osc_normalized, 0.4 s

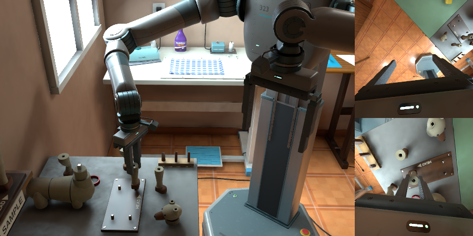R 602 -243 115, 0 0 -100, 99 17 0, 31. L 597 232 458, 0 0 -100, 0 -100 0, 128. Base. Camera 1258 498 920, -66 -54 -52, -64 77 0

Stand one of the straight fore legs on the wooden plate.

[0.001, 0.000, -0.062, -0.001, -0.005, 0.001, 0.67, 0.000, 0.000, 0.000, 0.000, 0.000, 0.000, -1.00, 0.000, 0.000, 0.000]
